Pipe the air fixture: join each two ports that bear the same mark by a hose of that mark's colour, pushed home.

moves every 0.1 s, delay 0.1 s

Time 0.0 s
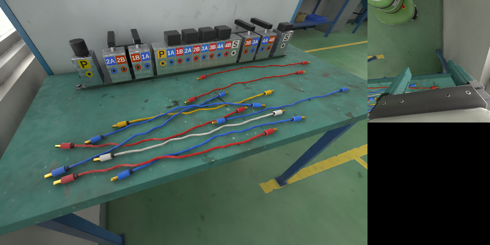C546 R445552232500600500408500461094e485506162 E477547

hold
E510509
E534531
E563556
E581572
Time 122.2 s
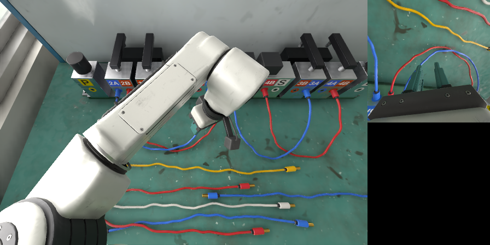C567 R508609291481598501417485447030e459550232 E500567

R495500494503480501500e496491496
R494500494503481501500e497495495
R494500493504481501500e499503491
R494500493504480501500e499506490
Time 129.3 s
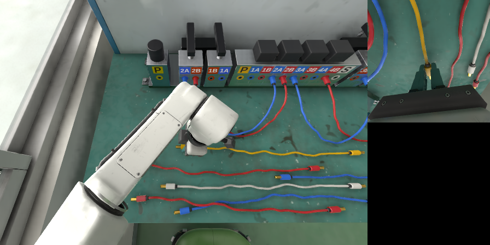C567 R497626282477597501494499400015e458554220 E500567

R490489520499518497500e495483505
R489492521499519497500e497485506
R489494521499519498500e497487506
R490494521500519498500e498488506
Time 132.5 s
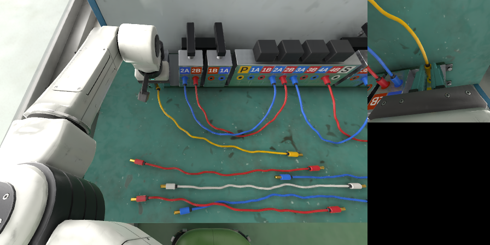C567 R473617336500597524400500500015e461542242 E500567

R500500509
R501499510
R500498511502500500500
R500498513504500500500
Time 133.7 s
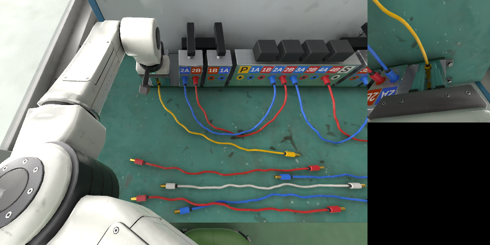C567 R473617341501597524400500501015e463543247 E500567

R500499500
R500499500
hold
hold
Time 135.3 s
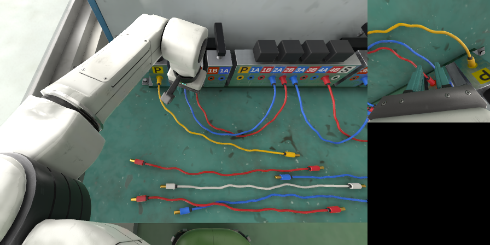C567 R504612322504598517411495545030e460536243 E500567

R544505475498519501500
R544506475498519501500e505500511
R544506476498519501500
R544505476498519501500
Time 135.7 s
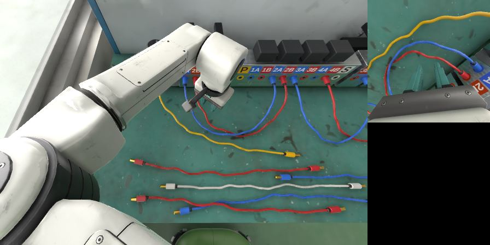C567 R523614312506599513427495568030e462536248 E500567

R544505476498519500500
R544505476498520500500e512502521
R544505475498520500500
R544505475498519500500
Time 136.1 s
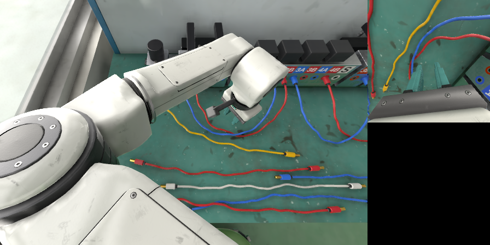C567 R541617301508599509450497586030e467538256 E500567

R544505476498519500500
R543505476499519500500
R544505475499520499500
R544505475499520499500e527508528
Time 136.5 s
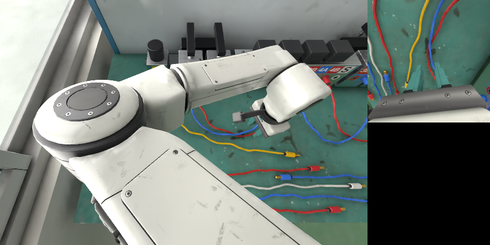C567 R560619291510599504476498597030e476542267 E500567

R544505476499519499500e530507529
R544505476499519498500e533510527
R543505476499519498500e535510526
R541506477499518498500
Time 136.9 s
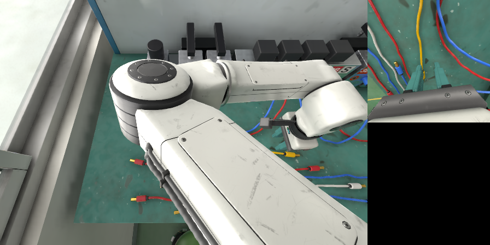C567 R578621281512599499504500600030e490545279 E500567

R533508481500515499500
R524509486500511499500
R512506493
R504502498
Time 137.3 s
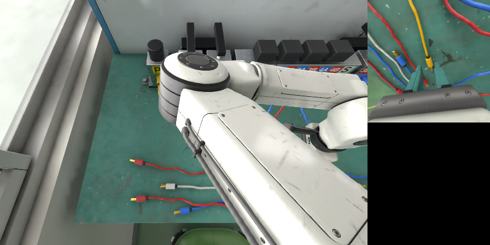C567 R589624275513599497520500598030e500549284 E500567

hold
hold
R499504501500498500500
R498510502500495500500
R498515502500494500500
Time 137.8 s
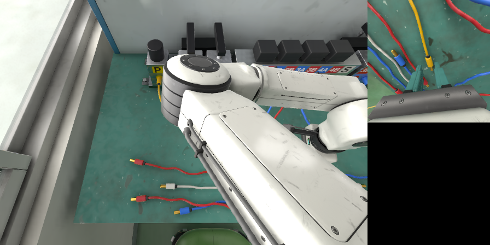C567 R588627275514599497517500599030e500551283 E500567

R499517502500495500500
R499516501
R499512500500499500500
R500506500
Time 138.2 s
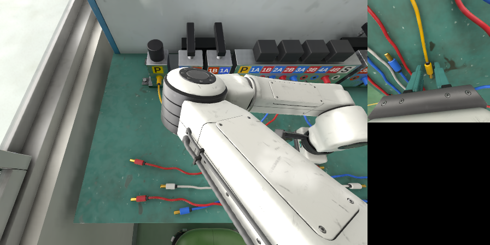C567 R588633276514599498512500599030e500555282 E500567

hold
hold
R500500500500500500470
hold
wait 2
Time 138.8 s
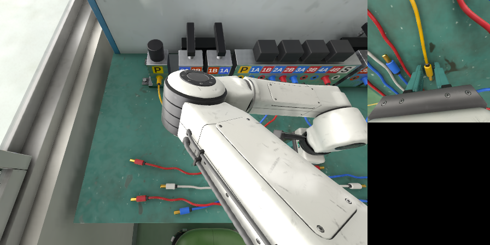C567 R588634276514599498512500599027e500555282 E500567

hold
hold
R500497500
R499486501500498500500
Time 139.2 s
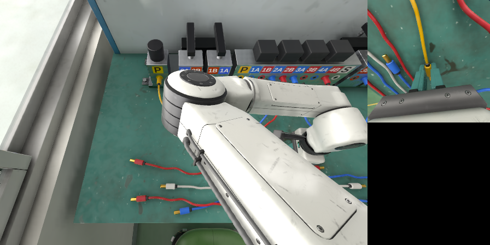C567 R588634276514599498512500599016e500555282 E500567

R497475504500496500500
R492475511500490501500
R487481517499485502500e489487498
R485487521499482502500e488490496
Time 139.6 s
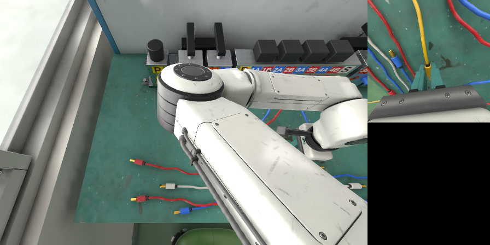C567 R586625279513599499502500600016e496550281 E500567

R485489522500481502500e488492495
R485491521500480501500
R485491521500481501500
R485491521500481501500
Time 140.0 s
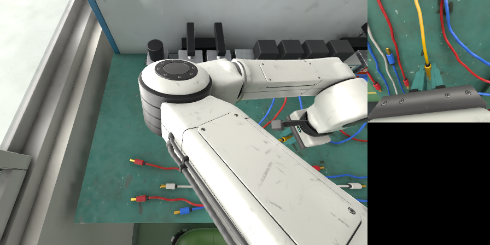C567 R579621288511599502474501597016e491548279 E500567

R485491521500481501500
R485491521500481501500
R485491521500481501500
R485491521500481501500e494494497
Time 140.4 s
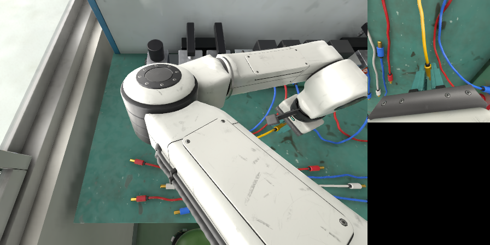C567 R573617297509600504449501586016e488547276 E500567

R485491521501481501500e495493498
R486491522501481501500e495494498
R485492521501481500500
R485491521501481500500
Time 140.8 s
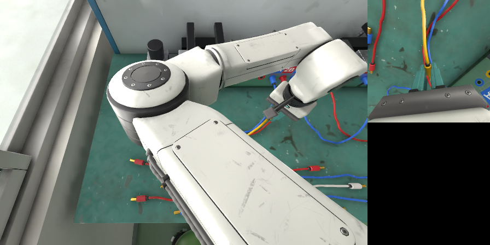C567 R567613306506600507427500568016e485545275 E500567

R485491521501481500500
R486491521501481500500
R485491521501480500500
R485491521501481500500e497495499
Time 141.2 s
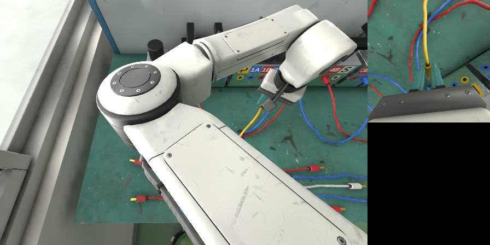C567 R560610315504599510411499545016e484544274 E500567

R485492521501481500500e498494500
R485494522501481499500e499496500
R485498523502481499500
R486509525502483499500
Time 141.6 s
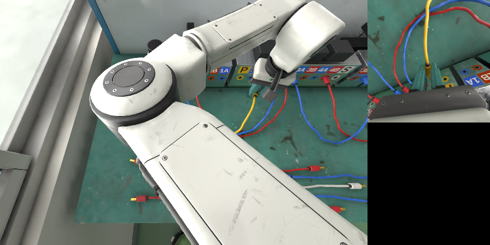C567 R554607324502599512402500518016e483543274 E500567

R489520525502485500500
R493525520501490500500
R497524512
R500515505
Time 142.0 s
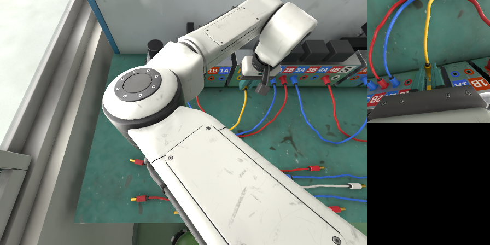C567 R550616334500599514400500500016e486549274 E500567

hold
hold
hold
hold
R499499503
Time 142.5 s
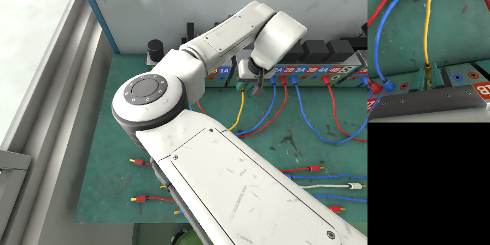C567 R550618334500599514400500500016e486549274 E500567

R499499506
R500499508
R500499509
R500499509
